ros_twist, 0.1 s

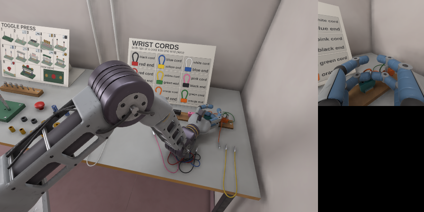R 1116 126 64, 95 31 0, 31 -95 0, 17, tips 18 -11 141, 18 21 145, -18 8 131, -18 -9 131. Camera 601 -259 622, 38 63 -67, 87 -49 3

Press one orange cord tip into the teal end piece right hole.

twist: {linear: {x: -0.002, y: 0.000, z: 0.045}, angular: {x: 0.00, y: 0.00, z: 0.00}}
gripper: {position: 0.018}
thumb: {thumb_x: 0.000, thumb_y: 0.009, thumb_z: -0.005}
index: {index_x: 0.000, index_y: 0.000, index_z: 0.000}
middle: {middle_x: 0.000, middle_y: 0.073, middle_z: 0.077}
ring: {ring_x: 0.000, ring_y: -0.074, ring_z: 0.080}
